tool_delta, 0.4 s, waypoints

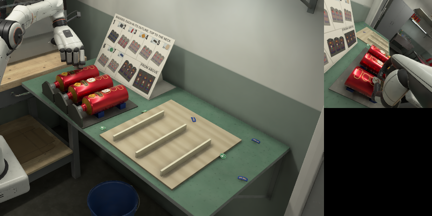R -340 838 1575, 3 100 -3, 61 -4 -79, 7, tips 24 47 154, 25 87 156, 9 64 90, -15 61 80, -32 59 73. Base. Camera 949, 4 55 84, 100 -7 0

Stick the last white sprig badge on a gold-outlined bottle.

R500499500500500500493t500502499i500497499m500498504r500499503l501499503 B500500500
